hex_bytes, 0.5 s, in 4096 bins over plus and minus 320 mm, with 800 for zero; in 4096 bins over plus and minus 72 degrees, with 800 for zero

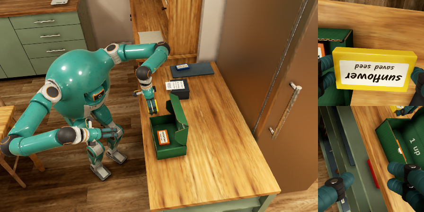R -255 885 699, 56 65 52, 81 -55 -19, 40, tips 0 -30 145, 12 28 147, -12 28 147. L -66 929 930, 13 99 3, -18 -1 98, 90, tips 0 57 146, 12 -50 147, -12 -50 147. Base. Camera 1898, -2 71 71, 100 3 0

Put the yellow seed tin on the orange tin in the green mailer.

800800800800800800AED8008008008008008008008008007B94DC873800800800680800800800800800800800800800800800800
